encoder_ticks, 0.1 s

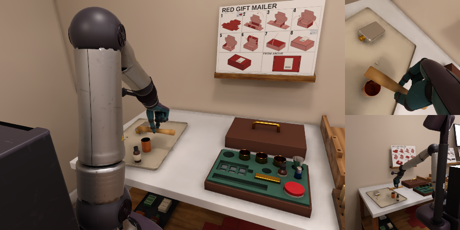R joints -4 14 15 107 -23 30 32, 520 133 110, -9 0 -100, 99 5 -9, 5, tips 15 33 124, 16 61 125, 7 45 63, -10 42 57, -22 42 51. Torso joints 569. Base. Camera -203 -313 521, 82 42 -39, 42 -90 -7
2004,2203,2220,3269,1791,2391,2407,5,15,33,124,16,61,125,7,45,63,-10,42,57,-22,42,51,569,0,0,2048

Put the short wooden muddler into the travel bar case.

2137,2131,2233,3353,1927,2346,2205,0,16,43,121,17,51,122,7,45,62,-10,42,56,-22,42,51,569,0,0,2048
